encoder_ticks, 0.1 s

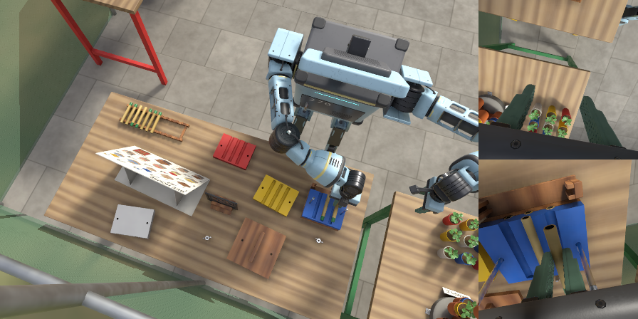R joints 108 -15 -103 70 -97 77 -93, 450 157 117, 19 -1 -98, 0 100 -1, 14. L joints 141 73 -105 111 -75 102 -52, 401 398 324, 1 -1 -100, -100 0 -1, 62. Torso joints 472. Base. Camera 859 -90 1540, -30 -14 -94, -34 94 -3
3275,1879,873,2850,947,2925,994,14,3656,2876,857,3306,1200,3213,1459,62,472,0,0,2048

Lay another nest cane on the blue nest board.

3272,1878,871,2848,946,2923,997,0,3656,2876,857,3306,1200,3213,1458,62,472,0,0,2048
